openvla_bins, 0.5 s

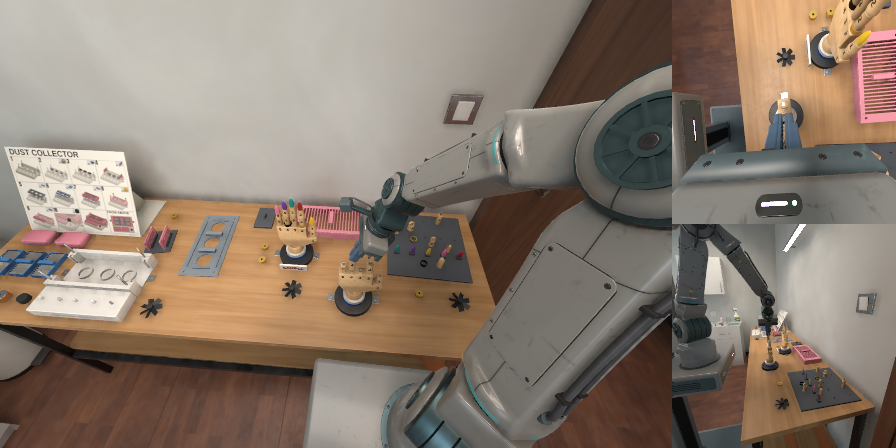R 46 76 672, -37 59 72, 8 -75 66, 3. Base. Camera 785, 0 -66 -75

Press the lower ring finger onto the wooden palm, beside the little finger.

128 133 134 128 128 128 0 128 128 128
